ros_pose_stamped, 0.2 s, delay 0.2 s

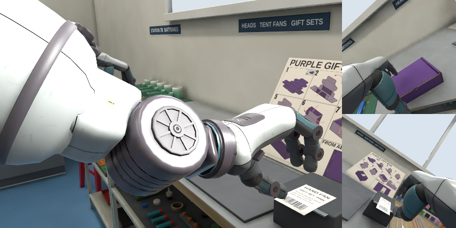R 629 -786 152, 62 2 -79, 79 3 62, 35, tips 21 30 153, 29 86 155, 6 86 154. L 657 50 140, 7 2 -100, -98 -19 -7, 75, tips 22 8 153, 22 -122 155, 8 -54 93. Base. Camera 283 -1086 368, 44 86 -26, 88 -47 -6
right_pose: {position: {x: 0.6290, y: -0.7856, z: 0.1518}, orientation: {x: 0.656, y: 0.681, z: 0.234, w: 0.227}}
right_gripper: {position: 0.0353}
right_thumb: {thumb_x: 0.0210, thumb_y: 0.0303, thumb_z: 0.1530}
right_index: {index_x: 0.0295, index_y: 0.0861, index_z: 0.1547}
right_middle: {middle_x: 0.0059, middle_y: 0.0860, middle_z: 0.1544}
left_pose: {position: {x: 0.6575, y: 0.0498, z: 0.1405}, orientation: {x: -0.770, y: 0.637, z: -0.021, w: 0.030}}
left_gripper: {position: 0.0752}
left_thumb: {thumb_x: 0.0215, thumb_y: 0.0077, thumb_z: 0.1532}
left_index: {index_x: 0.0217, index_y: -0.1216, index_z: 0.1545}
left_middle: {middle_x: 0.0085, middle_y: -0.0544, middle_z: 0.0928}
base: {forward: 0.0000, left: 0.0000, turn_left: 0.000}

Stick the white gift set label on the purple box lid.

right_pose: {position: {x: 0.6183, y: -0.7710, z: 0.1061}, orientation: {x: 0.616, y: 0.639, z: 0.334, w: 0.317}}
right_gripper: {position: 0.0356}
right_thumb: {thumb_x: 0.0211, thumb_y: 0.0297, thumb_z: 0.1530}
left_pose: {position: {x: 0.6572, y: 0.0489, z: 0.1408}, orientation: {x: -0.770, y: 0.637, z: -0.021, w: 0.030}}
left_gripper: {position: 0.0504}
left_thumb: {thumb_x: 0.0216, thumb_y: -0.0100, thumb_z: 0.1535}
left_index: {index_x: 0.0217, index_y: -0.1029, index_z: 0.1545}
left_middle: {middle_x: 0.0085, middle_y: -0.0543, middle_z: 0.0927}
base: {forward: -0.0001, left: 0.0000, turn_left: 0.000}
